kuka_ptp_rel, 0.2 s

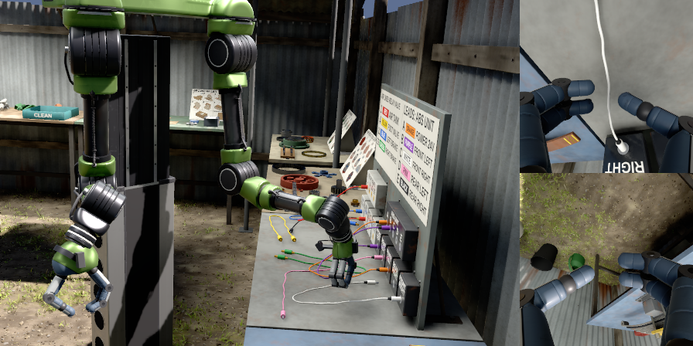R joints 26 -16 123 -35 -82 -103, 369 -419 192, 26 -5 -96, 18 98 0, 25, tips 0 -21 130, 12 20 131, -12 20 131. L joints 8 1 89 -36 -86 -79, 487 331 74, 17 -5 -98, -24 97 -9, 24, tips 0 21 130, 12 -20 130, -12 -21 130. Torso joints 821. Base. Camera 1354 -896 766, -69 68 -24, 70 72 5

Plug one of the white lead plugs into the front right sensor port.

R: GRIP(24.4)
L: PTP_REL {A1 0.45, A2 -8.46, A3 7.35, A4 4.13, A5 7.27, A6 -9.43}
